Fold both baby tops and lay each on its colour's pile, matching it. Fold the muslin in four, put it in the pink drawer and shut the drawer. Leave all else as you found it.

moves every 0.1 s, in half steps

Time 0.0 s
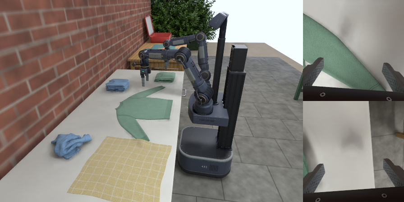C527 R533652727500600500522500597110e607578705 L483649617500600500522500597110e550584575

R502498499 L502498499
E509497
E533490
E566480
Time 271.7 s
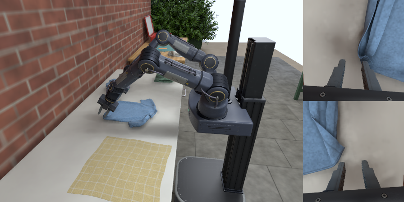C527 R428656570448585504416448514030e518556583 L418656510449585514584553485030e497559461

R503466508499500496500 L501466492499500496500
R514460512499500492500 L510458488499498492500
R523452514498500488500 L515450481498498488500
R529448513496500487500 L521448478498500486500
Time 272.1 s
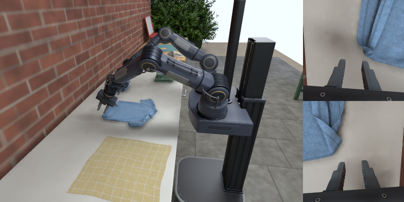C527 R431647572453588503413453515030e521553588 L420647506455588513587547485030e499556457

R533448513495500485500 L526448475497500484500
R539452512497500482500 L532452474497500482500
R542454509497500482500 L538454473497500482500
R548458506497500482500 L544460470497500482500
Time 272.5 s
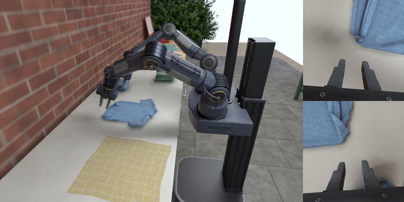C527 R439637575464593500408465516030e527547594 L427637501466593511592535484030e502550450

R552464505497500482500e521486519 L546464470497500482500e514486473
R551470503497500482500 L544470472497500482500
R547476502497500484500 L541474477497500484500
R538480499498500488500 L535482482498500488500
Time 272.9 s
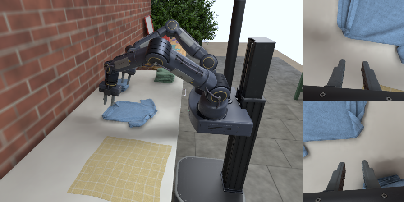C527 R448631575475597499404475516030e532543597 L435631496477597509596525484030e506546445

R529486501499500492500 L526488485499500492500
R516494499 L515494491
R506498499 L508496497
hold
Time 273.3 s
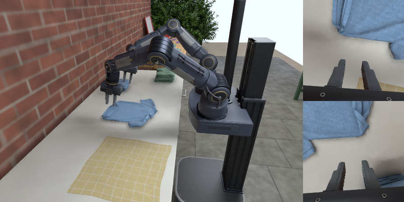C527 R452630575478598498404479516030e534542597 L438630494480598509596521483030e508545443

hold
R500508490500500498492 L504510510500500498492
R498520476499502496500 L505522517499500496500
R496532462499502494500 L506532525499500494500
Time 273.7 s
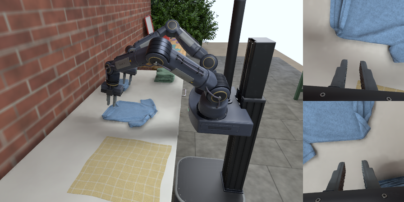C527 R451633572480598498403481517030e532543596 L439633496482598508597519483022e507546445

R496540452499500492500 L507540531501500492492
R493544448497500492500 L508544535501500492500
R493546448497500492492 L508546535499500492494
R494544450497500492500 L508544533499500492500
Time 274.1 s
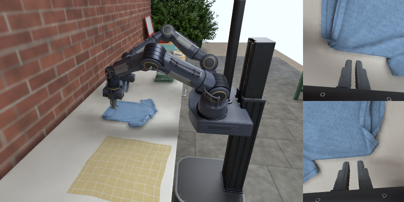C527 R450643561487599496402487517014e525549591 L440643504489599508598513483006e501552451

R494542450499500492494 L507544531501500492497
R492542451499500494500 L507542531501500494500
R491542447497500494497 L507542529499500494500
R491540447 L505540530499500496500
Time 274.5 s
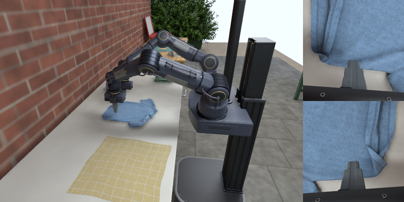C527 R448652550492599494402493518000e517557584 L441652510494600508598507483000e497559457

R491536449499500496500 L505536530499500496500
R491538459 L502538524
R492540475500500498500 L498538514500498498500
R490532490 L493530507
